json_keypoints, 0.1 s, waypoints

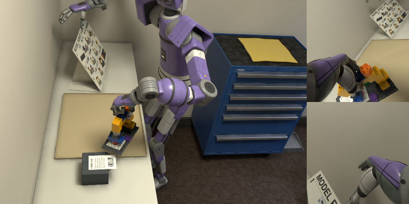R 476 -274 1206, 39 1 -92, 92 0 39, 96, tips 15 -12 123, 21 106 124, 4 106 125, -13 107 122. L 455 387 1086, 0 0 -100, -67 75 0, 25, tips 15 -27 124, 25 -67 125, 7 -67 125, -10 -43 55. Base. Camera 905 1318 1990, -42 -66 -62, -88 46 11
{"right": {"points": [428.4, -275.0, 1316.6, 422.3, -274.3, 1183.5, 528.9, -274.5, 1229.1], "thumb": [14.9, -12.1, 123.1], "index": [21.1, 105.7, 124.2], "middle": [3.9, 106.3, 125.3], "ring": [-12.6, 106.7, 121.6]}, "left": {"points": [455.5, 387.6, 1205.9, 439.8, 404.1, 1085.9, 470.1, 370.2, 1085.9], "thumb": [15.0, -26.8, 124.0], "index": [24.7, -67.1, 125.1], "middle": [7.5, -67.5, 124.7], "ring": [-10.1, -42.8, 55.3]}, "base": [0.0, 0.0, 0.000]}

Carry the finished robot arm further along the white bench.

{"right": {"points": [429.6, -274.5, 1317.4, 421.8, -274.7, 1184.4, 529.0, -274.6, 1228.6], "thumb": [14.9, -12.0, 123.1]}, "left": {"points": [456.4, 438.3, 1206.9, 445.0, 448.2, 1086.9, 468.7, 428.4, 1087.0], "thumb": [18.9, -59.7, 110.5], "index": [21.8, -49.6, 119.2], "middle": [6.0, -50.7, 117.7], "ring": [-10.1, -42.0, 55.8]}, "base": [-0.1, 0.2, 0.000]}
